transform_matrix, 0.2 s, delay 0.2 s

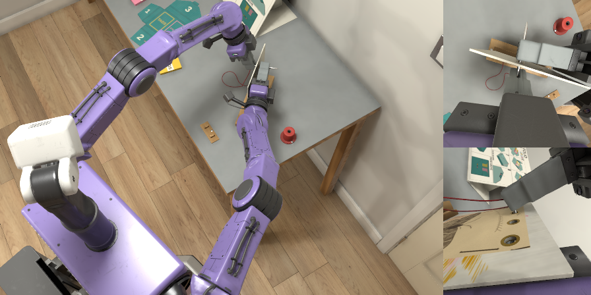R 724 161 999, 84 54 0, 1 0 100, 16. L 704 202 1004, 18 -28 -94, -84 -55 0, 4. Base. Camera 69 -381 2162, 29 34 -89, 71 -71 -4
right matrix: -0.542 0.005 0.841 0.724 0.841 -0.002 0.542 0.161 0.004 1.000 -0.004 0.999; gripper: 0.016
left matrix: 0.520 -0.835 0.181 0.704 -0.787 -0.550 -0.280 0.202 0.333 0.003 -0.943 1.004; gripper: 0.004
base: 0.000 0.000 0.000

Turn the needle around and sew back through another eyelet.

right matrix: -0.546 0.006 0.838 0.724 0.838 -0.003 0.546 0.160 0.006 1.000 -0.003 0.999; gripper: 0.000
left gripper: 0.000
